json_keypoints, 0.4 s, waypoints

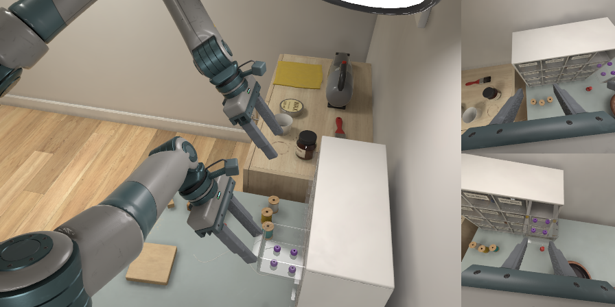R 673 134 32, 58 1 -81, 0 -100 0, 55. L 671 398 93, 57 0 -82, 0 -100 0, 80. Camera 749 -330 726, -18 71 -68, 97 24 -1
{"right": {"points": [603.4, 133.7, 129.8, 673.0, 172.0, 32.3, 673.3, 96.7, 32.0]}, "left": {"points": [602.1, 397.9, 191.0, 671.1, 347.9, 92.6, 670.8, 448.3, 92.6]}}

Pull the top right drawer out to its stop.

{"right": {"points": [570.0, 133.8, 130.4, 638.6, 166.8, 32.1, 638.9, 101.8, 32.0]}, "left": {"points": [602.6, 397.7, 190.7, 671.6, 347.7, 92.4, 671.3, 448.1, 92.4]}}
